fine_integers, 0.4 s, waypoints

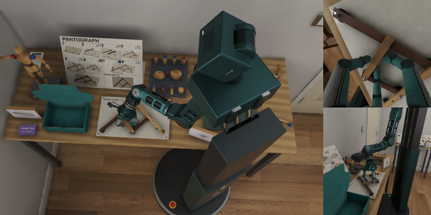R 350 247 835, -4 15 -99, 20 -97 -16, 34, tips 0 -26 152, 21 12 152, -22 13 152. Base. Camera -245 355 2328, 36 -19 -92, -48 -88 0
34989,24654,83529,-29687,-3088,326,3412,0,-2617,15244,2150,1241,15243,-2172,1254,15204,0,0,0

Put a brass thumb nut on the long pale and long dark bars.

34992,24594,85305,-29688,-3088,323,3406,0,-2603,15236,2154,1228,15270,-2217,1223,15286,1,4,2
